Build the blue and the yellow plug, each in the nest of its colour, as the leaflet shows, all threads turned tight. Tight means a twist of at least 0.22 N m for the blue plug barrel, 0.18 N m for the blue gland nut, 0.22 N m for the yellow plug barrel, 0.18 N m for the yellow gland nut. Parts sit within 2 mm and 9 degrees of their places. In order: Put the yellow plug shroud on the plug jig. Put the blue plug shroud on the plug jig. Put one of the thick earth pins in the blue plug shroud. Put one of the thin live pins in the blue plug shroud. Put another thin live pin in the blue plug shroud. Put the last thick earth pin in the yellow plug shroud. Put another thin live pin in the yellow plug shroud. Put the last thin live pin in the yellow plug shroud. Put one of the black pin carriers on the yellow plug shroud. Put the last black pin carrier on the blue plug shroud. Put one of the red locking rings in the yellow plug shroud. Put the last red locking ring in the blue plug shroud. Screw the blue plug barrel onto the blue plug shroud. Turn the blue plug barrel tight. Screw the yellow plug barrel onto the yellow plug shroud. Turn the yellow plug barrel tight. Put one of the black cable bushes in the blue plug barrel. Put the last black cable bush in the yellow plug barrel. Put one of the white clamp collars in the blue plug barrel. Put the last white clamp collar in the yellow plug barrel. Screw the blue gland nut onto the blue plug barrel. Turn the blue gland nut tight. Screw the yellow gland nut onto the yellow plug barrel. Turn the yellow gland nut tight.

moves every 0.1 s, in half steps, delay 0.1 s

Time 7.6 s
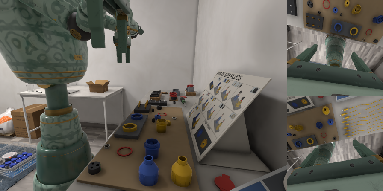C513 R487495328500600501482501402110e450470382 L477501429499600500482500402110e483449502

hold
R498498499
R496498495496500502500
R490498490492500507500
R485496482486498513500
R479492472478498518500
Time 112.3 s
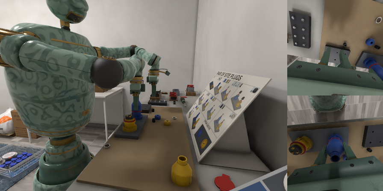C513 R492557425499600501515499599049e476507354 L518553472500600500481500402030e483479533

R499500497498614499500
R499500497500614500500
R499500497500616500500
R499500497497616501500
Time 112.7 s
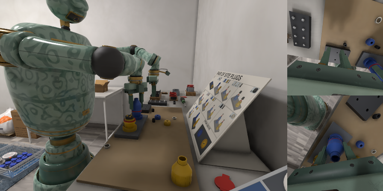C513 R492557425500600501584499554049e477500354 L518553472500600500481500402030e483478533

R499500497497614501500
R498500496497614501500e503468506
R498500496498614499500
R498500496497614501500
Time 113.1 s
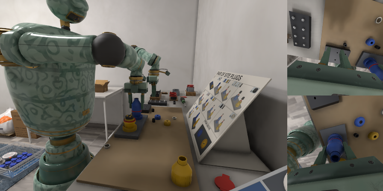C513 R493557426500600501595500470049e478492354 L518553472500600500481500402030e483479533

R497500498497614501500
R497500498497614501500
R497500498499588502500
R497500498499542502500
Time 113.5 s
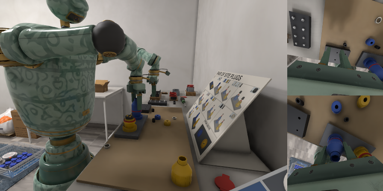C513 R493557425500600501540500408049e478483356 L518553472500600500481500402030e483479533

hold
hold
R497498498499526502500
R497498498500548500500
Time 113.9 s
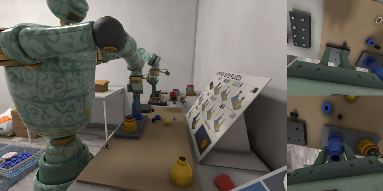C513 R493558425500600501523501403049e478482357 L518553472500600500481500402030e483479533

R497498498500556500500
R496498500499558502500
R500498500500558500500
R501498498500558500500
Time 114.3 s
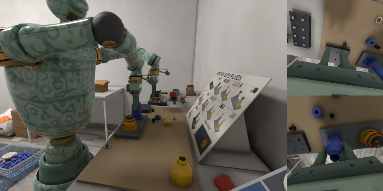C513 R492557425500600501488501401050e478478358 L518553472500600500481500402030e483479533

R498498499500558500500
R498498499500558500500
R498498499498556499500
R498498499500554500500e497486505
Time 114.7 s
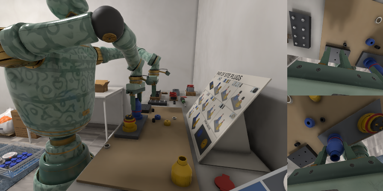C513 R493558425500600501450500413050e477474360 L518553472500600500481500402030e483479533

R498498499500536500500
hold
hold
hold
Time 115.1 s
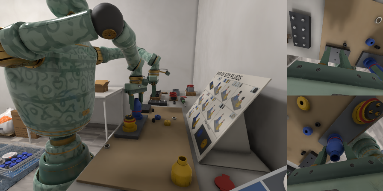C513 R492558425500600501430500428049e477472361 L518553472500600500481500402030e483479533

R498498499500502500512
hold
hold
hold
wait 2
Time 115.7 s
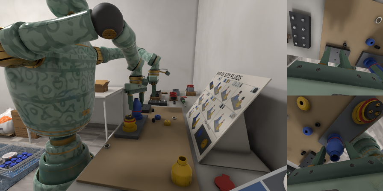C513 R492557425500600501430500428061e477472361 L518553472500600500481500402030e483479533

R500490500 L499506495
R500472500 L497518485
R499446497 L493536468
R500420496500496500500 L490556453
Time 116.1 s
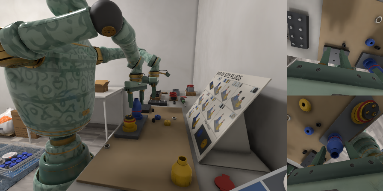C513 R492553425500600500430500429061e476470360 L518556469500600500481500402030e484479531

R504414481500480500500 L489560450
R512430459500458500500 L492546461
R521456434499434502500 L495526476
R528482415497414501500
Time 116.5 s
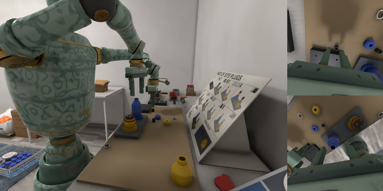C513 R494537419500600501447501415061e473462354 L516567460500600500481500402030e490484523

R532496403498402499503
R534502400500400500500
R534502400499400502500
R535500402497400501500
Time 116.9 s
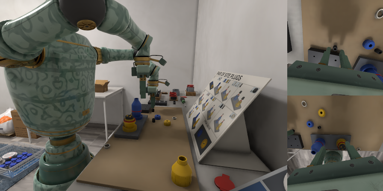C513 R502536398500600501516501401064e470471335 L516567460500600500481500402030e491485523

R533500401498398499500
R534500400498398499500e473554443
R534500400498398499500e474552453
R533500401498398499500e474546460
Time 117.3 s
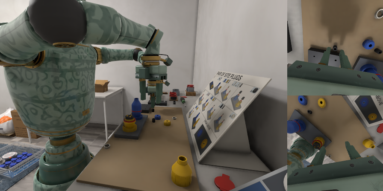C513 R509536377500600501580500440064e465482321 L516567460500600500481500402030e491485523

R533500401498398499503
R535500402497398501500
R535510402498396499500
R535530402498398499500
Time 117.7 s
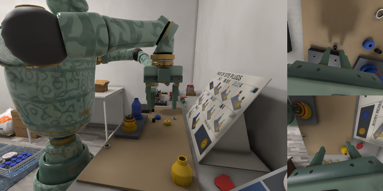C513 R517536355500600501599500511067e459491313 L516567460500600500481500402030e491485523

R535556402498400499500
R535578407498404499500
R526580425498420499500
R517560450498446499500
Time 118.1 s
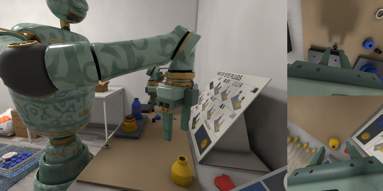C513 R524550334500600501567500574067e456504312 L516567460500600500481500402030e491485523

R510534474499468497500
R505512491
hold
hold
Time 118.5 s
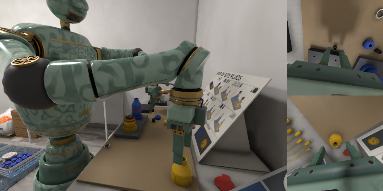C513 R526556329500600501550499586067e456510313 L516567460500600500481500402030e491485523

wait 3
R501498503
R502498504
hold
hold
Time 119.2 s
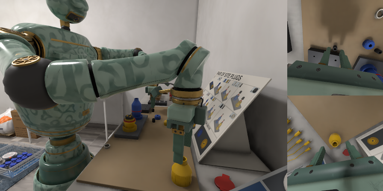C513 R527556329501600500551499586067e456510313 L516567460500600500481500402030e491485523

hold
R497530498
R497560498
R498572499
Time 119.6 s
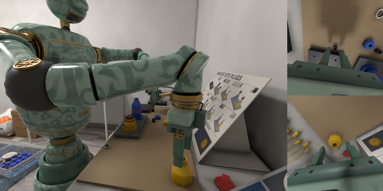C513 R526561329501600500551499586067e456511314 L516567460500600500481500402030e491485523

R500564500
R499544502500500500500
R497520501
R498506499
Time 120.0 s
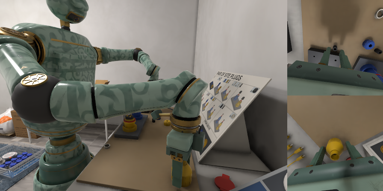C513 R527572329500600501551499586067e455517316 L516567460500600500481500402030e491485523

R498500499500500500460
R500498500500500500460
R500498500500500500460
R500498500500500500490
